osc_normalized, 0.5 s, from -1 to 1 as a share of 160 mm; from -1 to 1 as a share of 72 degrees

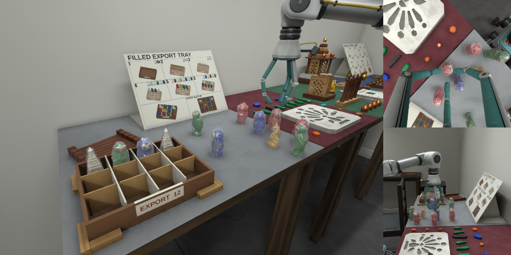R 585 -427 111, 0 -1 -100, -17 99 -1, 39, tips 0 -26 200, 22 13 199, -22 13 200. Base. Camera 211 219 320, 74 -53 -41, -58 -81 -1

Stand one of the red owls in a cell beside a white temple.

[-0.010, -0.004, -0.209, 0.007, 0.002, -0.068, 0.41, 0.000, -0.037, 0.000, 0.040, 0.021, 0.000, -0.036, 0.016, -0.001, 0.000, 0.000, 0.000]
